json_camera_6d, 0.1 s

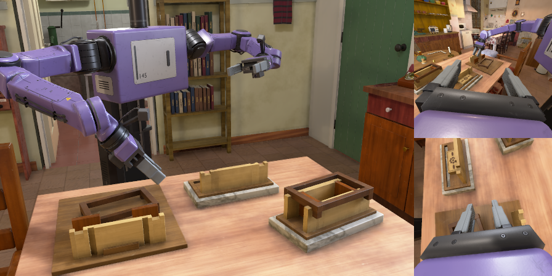R -124 87 927, 64 65 40, 31 27 -91, 40. L 123 -234 1303, -58 34 -74, -79 -1 62, 94. Base. Camera 1311, -3 -95 -32
{"right": {"position": [-0.124, 0.087, 0.927], "rotation": [0.702, -0.712, 0.029, 0.306, 0.265, -0.914], "gripper": 0.040}, "left": {"position": [0.123, -0.234, 1.303], "rotation": [-0.202, -0.940, -0.273, -0.785, -0.011, 0.619], "gripper": 0.094}, "base": [0.000, 0.000, 0.000]}

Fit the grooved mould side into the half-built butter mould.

{"right": {"position": [-0.168, 0.106, 0.871], "rotation": [0.689, -0.725, 0.014, 0.306, 0.274, -0.912], "gripper": 0.040}, "left": {"position": [0.123, -0.234, 1.303], "rotation": [-0.202, -0.940, -0.273, -0.785, -0.011, 0.619], "gripper": 0.094}, "base": [0.000, 0.000, -0.001]}
